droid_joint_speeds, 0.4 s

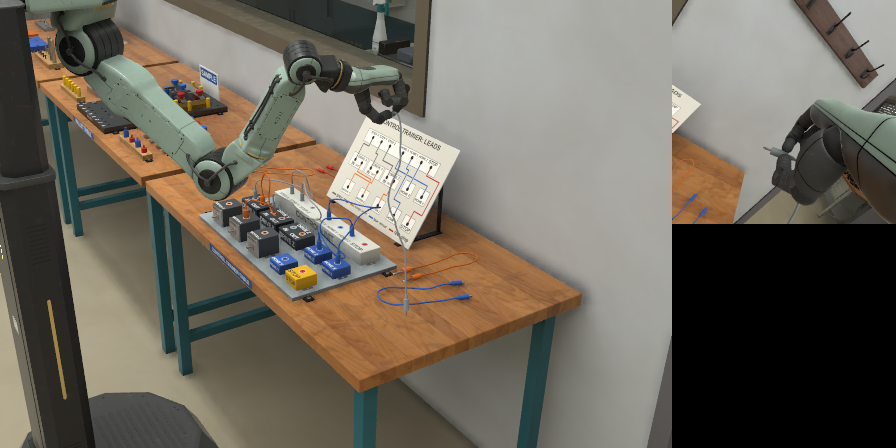R joints 56 46 104 41 -92 -27, 593 -454 494, 46 -14 -87, 88 -7 48, 0, tips 23 45 128, 24 70 130, 8 54 76, -14 52 67. Torso joints 651. Base. Camera -429 -1843 1078, 48 76 -44, 85 -53 1

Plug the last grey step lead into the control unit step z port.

[0.00, 0.01, 0.00, 0.00, -0.01, 0.01, 1.00, 0.000, 0.000, 0.000, 0.000, 0.000, 0.000, 0.000, 0.000, 0.000, 0.000, 0.000, 0.000, 0.000, 0.000, 0.000, 0.000]
